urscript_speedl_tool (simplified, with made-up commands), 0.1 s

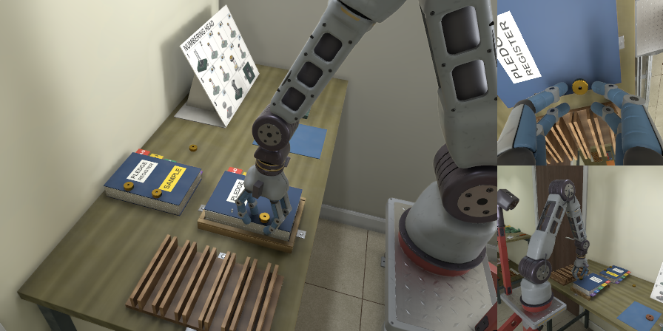R 62 664 595, -5 100 -6, 86 1 -51, 35, tips 18 -26 147, 18 26 147, -18 25 147, -18 -25 146. Base. Camera 747, 3 65 76, 100 -5 0

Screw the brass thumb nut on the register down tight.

speedl(in_tool([0.002, -0.002, 0.005, 0.01, 0.00, 0.13]), a=5)
rq_move(202)
set_thumb([0.000, 0.031, 0.000])
set_index([0.000, -0.034, 0.000])
set_middle([0.000, -0.031, 0.000])
set_ring([0.000, 0.036, 0.000])
set_base([0.000, 0.000, 0.00])
